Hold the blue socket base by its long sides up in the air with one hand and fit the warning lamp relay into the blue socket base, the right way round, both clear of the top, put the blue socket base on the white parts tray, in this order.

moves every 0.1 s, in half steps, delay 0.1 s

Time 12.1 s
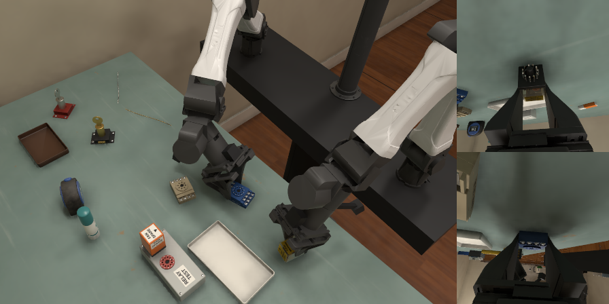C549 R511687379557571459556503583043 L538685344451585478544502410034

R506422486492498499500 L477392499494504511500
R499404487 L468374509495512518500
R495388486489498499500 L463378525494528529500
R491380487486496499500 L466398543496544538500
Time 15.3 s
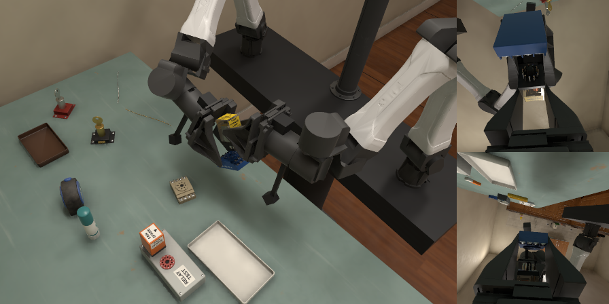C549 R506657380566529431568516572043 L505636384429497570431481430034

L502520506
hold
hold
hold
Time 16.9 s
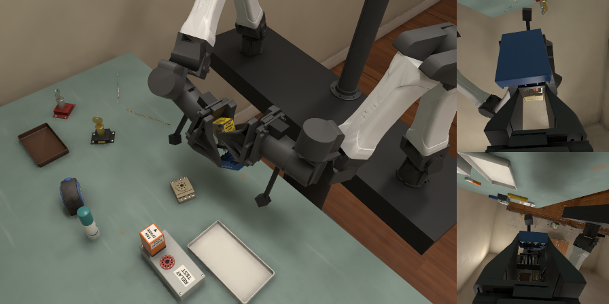C549 R506657380566529431568516572043 L503640386427493568435478428034

L487496501503500500500
hold
hold
hold
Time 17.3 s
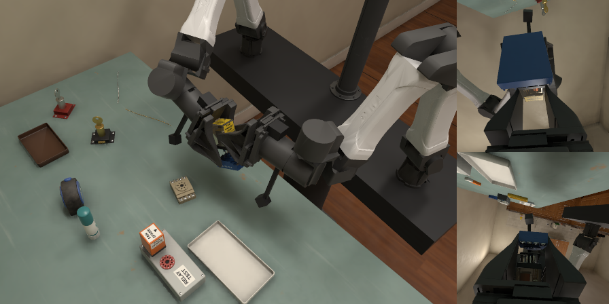C549 R506657380566529431568516572043 L503641386427494568434479427034

L490496501503500500500
L490498501506500498500
L491500502
hold
L490496501503500500500
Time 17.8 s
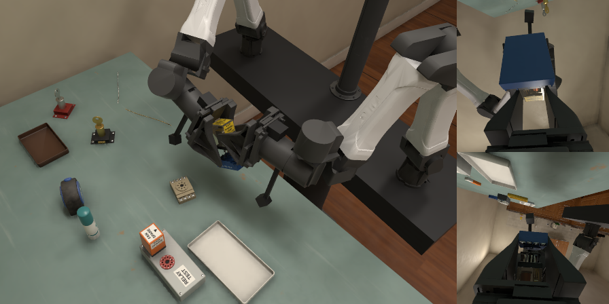C549 R506657380566529431568516572043 L503642386427494568434482427034

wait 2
L497496497497502505500
L503500495493504507500
L507514493493504504500
L510528494496504501500
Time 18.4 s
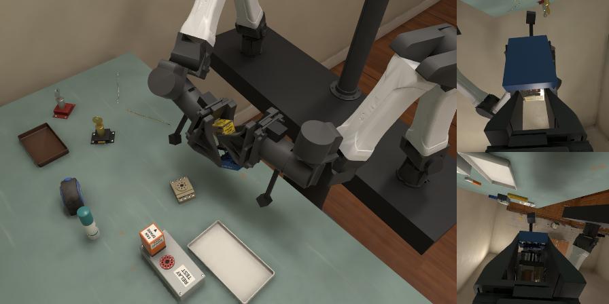C549 R506657380566529431568516572043 L504642386427494568433483427034

L513536494497502497500
L512538492
L510530494499500496500
hold
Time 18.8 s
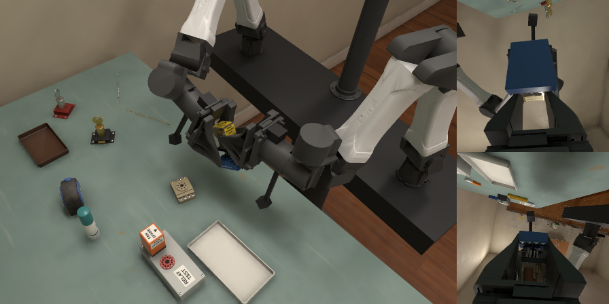C549 R506657380566529431568516572043 L504644386428495570432481429034

hold
L509504492497498503500
L507482493492498509500
L507478493492498512500
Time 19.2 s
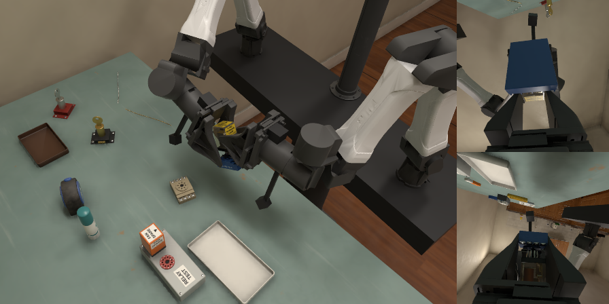C549 R506657380566529431568516572043 L504644386429495570432480429034

hold
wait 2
L503474492494494511500
L501470489
L498468489495492512500
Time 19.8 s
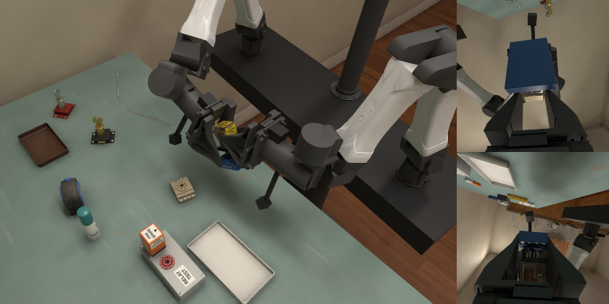C549 R506657380566529431568516572043 L504643386429494570433478429034

hold
L498476489
hold
hold
L492478491501494504500
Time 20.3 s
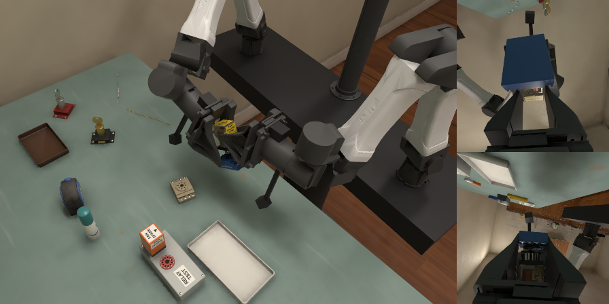C549 R506657380566529431568516572043 L504642386428494569434478429034

L488482489503494500500
L496504490504496496500
L508528491503498492500
L509536489503498492500
L511538488504498489500
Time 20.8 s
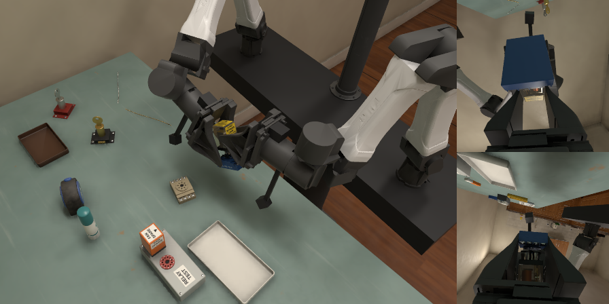C549 R506657380566529431568516572043 L504643385427494568434479428034

L510538491
hold
hold
L507526505503502492500
L505522514503504495500
L505520517
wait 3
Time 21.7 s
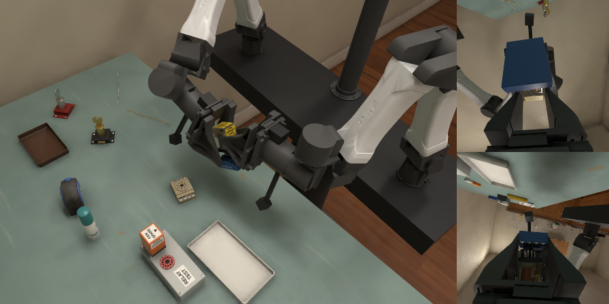C549 R506657380566529431568515572043 L504644386428494569433479429034

L505516509502502496500
hold
L504512507
L496490501503500500500
L490472495503496503500
L498492494501498499500
L507516493503498495500
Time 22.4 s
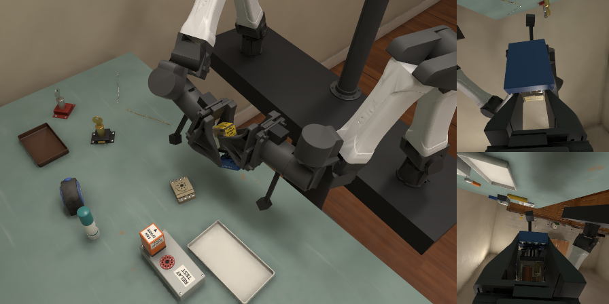C549 R506657380566529431568515572043 L504644386427494569433480428034

L510526494502500493500
L512532495503500492500
hold
L510530496
L509526498503500492500
hold
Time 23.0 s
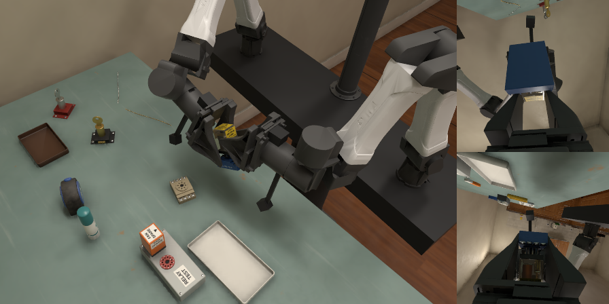C549 R506657381566529431568515572043 L505645385427495569433480428034

hold
R495444494482494500500 L510536494506498486500
R491422487471492504500 L513550488511496477500
R484382482458488507500 L525586486519494459500
R479338479443484511500 L542628484529490439500
R477298480428478516500 L562666485540488419500
R474258483414474520500 L581700489548484401500
R474226489404470524500 L597724494556484386500
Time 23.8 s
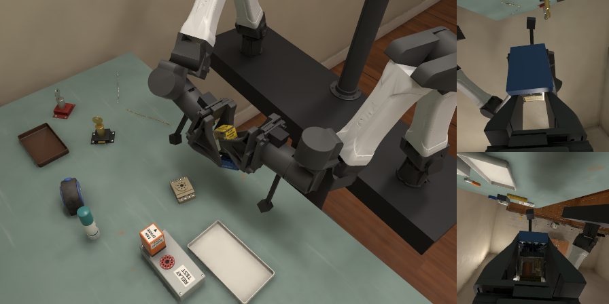C549 R505656380566528431568516572043 L505647385427496568433482428034

R474200491394466528500 L611740498563482375500
R475188496389464529500 L615744500566482369500
R476182497388462530500 L620746503567482368500
R476182497 L623740503567482368500
R477182499
hold
L622738504
R477182499388462530500 L623740503567480368500
R475178498386462531500 L629754501569476364500
R470172500383464534500 L636770497569472358500
R469166501 L642778494571468354500
R467164502382464535500 L645784495573468353500
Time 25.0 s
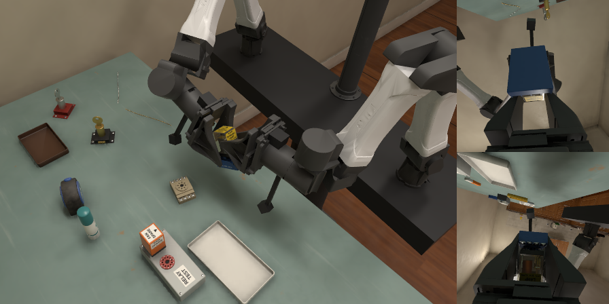C549 R504655380566527430568518571043 L505649384426497568433485427034

L645784495
L646780499573468353500
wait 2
R475206496396468531500 L608732492558474379500
R481250488411472523500 L574686487547480405500
R483306483431480516500 L548638484532484431500
R484364482451486511500 L525590483521490457500
R489420488473492505500 L509544486510494481500
R493468495490498501500 L499508490500498500500
R497498503500500500500 L496488496495500510500
R498518507509504498500 L494470500491502516500
R499524508511504498500 L494464500489502521500
R499528508 L493462501489502521500
R498528510511504498500 L494462500489502521500
hold
L493462498489502521500
hold
R498524507 L493466498
R500506503503502500500 L496474496494500514500
R503490497497498500500 L498484494497500508510
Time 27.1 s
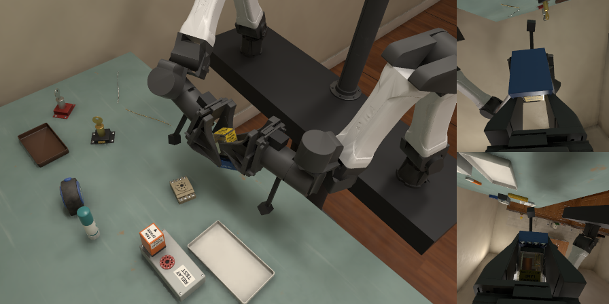C549 R505657380566529431568516572043 L505646384427495568434481428034

R504486496496498501500 L498486494498500507504
hold
hold
L500490494498500504500
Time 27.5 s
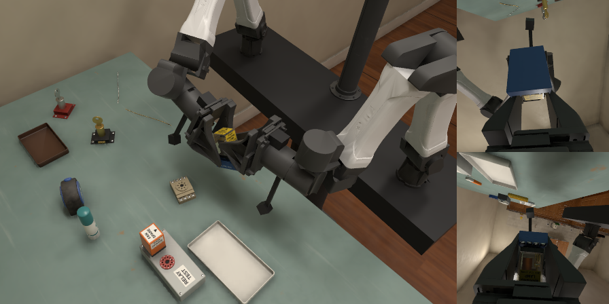C549 R506657380567529431567517572043 L504645384427494568434479428038

L515492490499500501500
L531494481500502500500
L546496470
L559496464500502500505
L566484460501498501500
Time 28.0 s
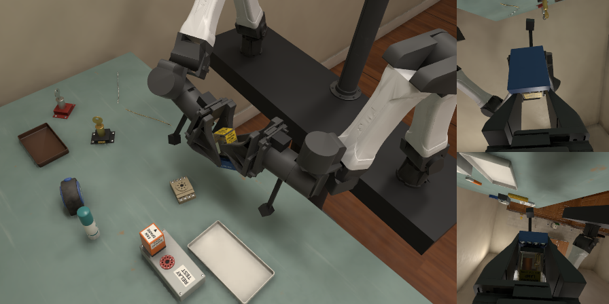C549 R506657380567529431567517572043 L507647381427495568434481427042

R501488492496502501500 L569468463504496502515
R498492464501514501500 L571440466511488501500
R496498432510530505500 L574416466518478500512
R495508401520546504500 L571404469524472497500
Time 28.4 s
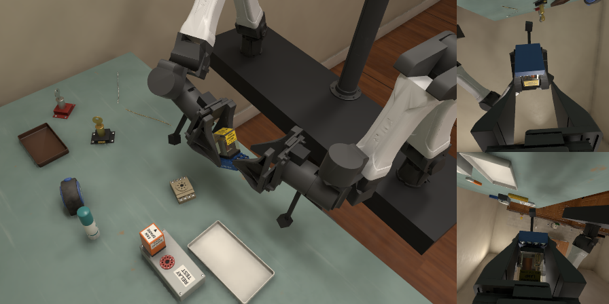C549 R506657380565530430569515571043 L515645374423494564438485423068

R497516377528558505500 L564406473526470496505
R494522369534566505500 L550424477524472494500
R488532375541574504500 L537450481525478492500
R482540383547578501500 L523480487523484487500
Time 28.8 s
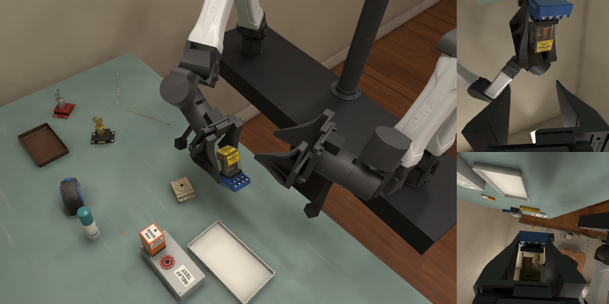C549 R507659365550540423581510558043 L524630370416488554448488416075

R477548392549582502500
R477556405551582500500
R479566419552580499500 L504510496513494491500
R485578444547568499500 L504508496
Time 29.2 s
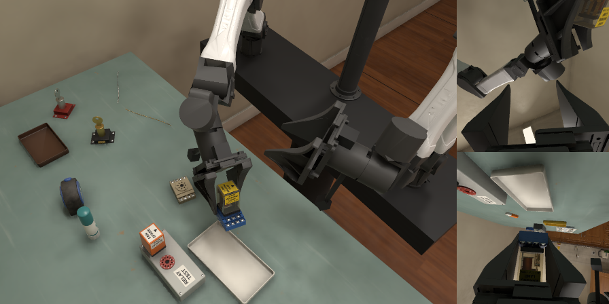C549 R506662347524553419595504531043 L526628369414488550450495413075

R488590471540552500500
R491606502
R492602515
R494570511514514498500
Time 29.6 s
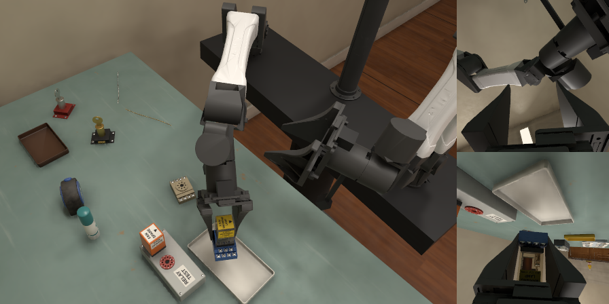C549 R505672341507565424599501510043 L526629369414488550450496413075

hold
hold
hold
R498492491492500499500
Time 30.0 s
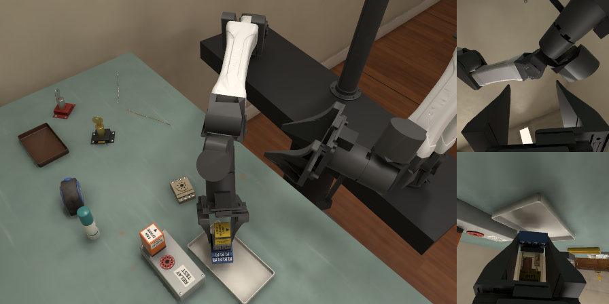C549 R504678342505569427600500506043 L526629369414488550451497413075

R496486490487498498500
R496514496489498496500
R499536499492496497500
R499522490489496496500
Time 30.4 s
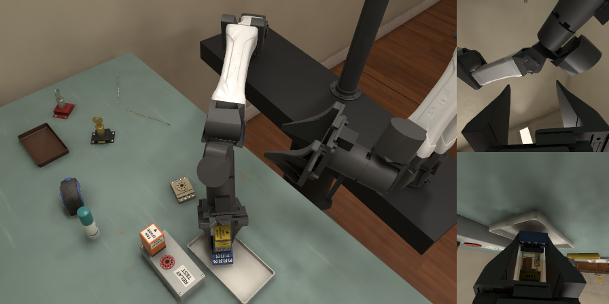C549 R504684344506570428600499507043 L526629369414488549451497413075

R498514489490498498500
R496514496
R496516501
hold
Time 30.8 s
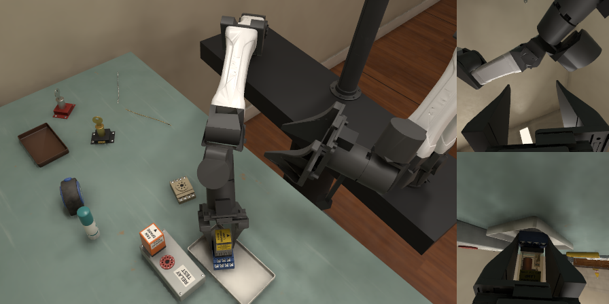C549 R504684342507566426600499508043 L526629369414488549451497413075

hold
hold
R494516505
hold
R494516505501500499511
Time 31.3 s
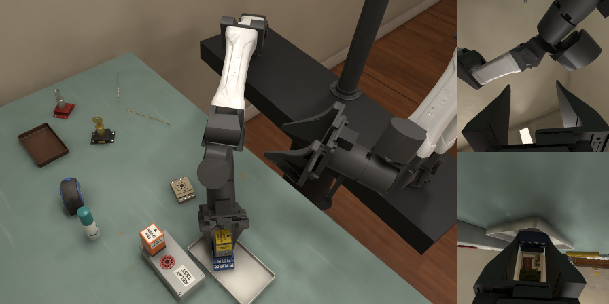C549 R504684341507566425600499508043 L526629369414488549451497413075

hold
R494516505
hold
R494510508
R494478514497498500500
R493442525496498501503
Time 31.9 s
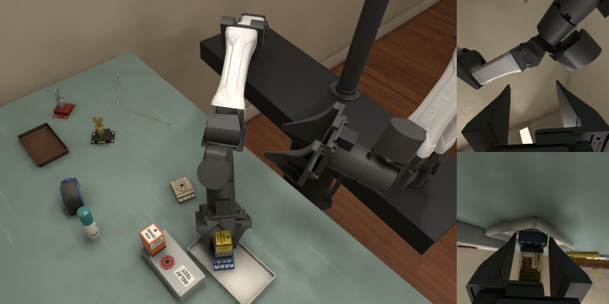C549 R504684341507566425600499508054 L526629369414488549451497413075

R492418545
R489396560500498500508
R486368569
R484350578496498501508
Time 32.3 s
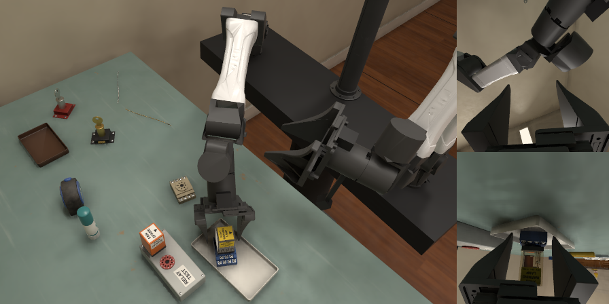C549 R504680348507568427600498508065 L526629369414488549451497413075

R485348583
R488362583497496500503
R491392572500496500500
R495426561
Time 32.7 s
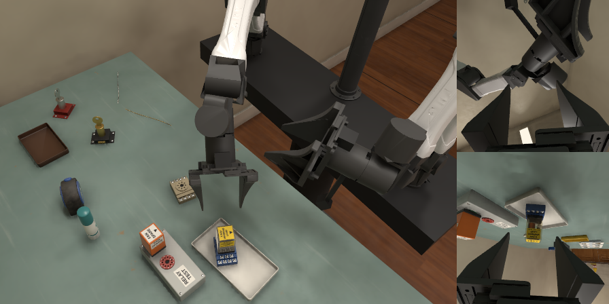C549 R503660357506565424600499508075 L526629369414488549451497413075

R499462547
hold
hold
hold
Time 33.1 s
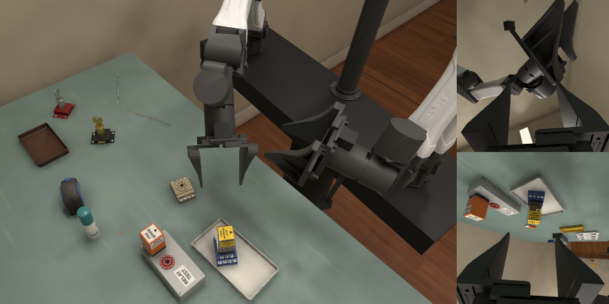C549 R502653361507565424600499508075 L526629369414488549451497413075

R497492518
hold
hold
hold
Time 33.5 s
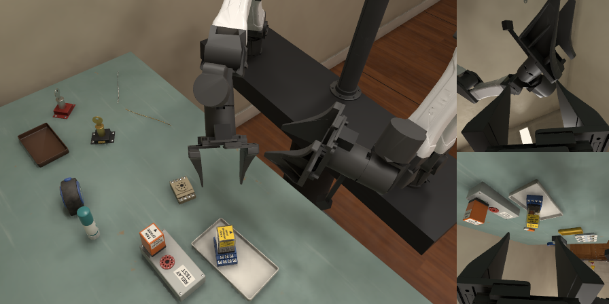C549 R503654362507566425600499508075 L526629369414488549451497413075

hold
hold
hold
hold
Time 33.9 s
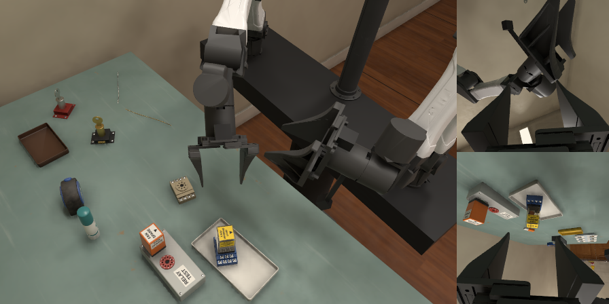C549 R503654362507566425600499509075 L526629369414488549451497413075

hold
hold
hold
hold
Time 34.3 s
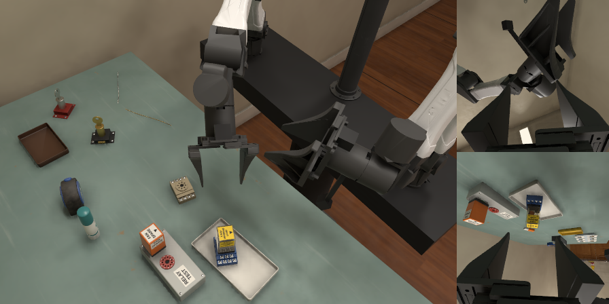C549 R503654362507566425600499509075 L526629369414488549451497413075

done
